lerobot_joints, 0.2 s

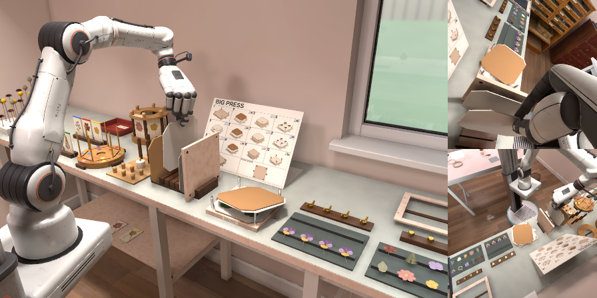R joints 9 24 77 -67 121 74, 577 -181 264, -1 14 -99, -60 -79 -10, 0, tips 19 55 177, 24 72 176, 9 64 89, -14 61 80, -31 59 73. Torso joints 477. Base. Camera -538 -658 664, 88 25 -39, 27 -96 -2
{"j1.pos": 9.5, "j2.pos": 23.9, "j3.pos": 76.7, "j4.pos": -67.2, "j5.pos": 121.4, "j6.pos": 74.4, "grip.pos": 0, "thumb_x.pos": 18.7, "thumb_y.pos": 54.9, "thumb_z.pos": 176.9, "index_x.pos": 24.0, "index_y.pos": 72.3, "index_z.pos": 176.2, "middle_x.pos": 9.0, "middle_y.pos": 64.3, "middle_z.pos": 89.2, "ring_x.pos": -14.1, "ring_y.pos": 60.5, "ring_z.pos": 79.9, "little_x.pos": -31.0, "little_y.pos": 59.0, "little_z.pos": 72.6, "t1.pos": 477.4, "forward.pos": 0.0, "left.pos": 0.0, "turn_left.pos": 0.0}

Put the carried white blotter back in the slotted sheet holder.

{"j1.pos": 8.2, "j2.pos": 26.2, "j3.pos": 74.5, "j4.pos": -69.1, "j5.pos": 123.8, "j6.pos": 73.9, "grip.pos": 0, "thumb_x.pos": 20.4, "thumb_y.pos": 66.1, "thumb_z.pos": 173.7, "index_x.pos": 25.9, "index_y.pos": 63.1, "index_z.pos": 172.6, "middle_x.pos": 9.0, "middle_y.pos": 64.4, "middle_z.pos": 89.1, "ring_x.pos": -14.3, "ring_y.pos": 60.8, "ring_z.pos": 79.5, "little_x.pos": -30.4, "little_y.pos": 59.0, "little_z.pos": 72.6, "t1.pos": 477.3, "forward.pos": 0.0, "left.pos": 0.0, "turn_left.pos": 0.0}
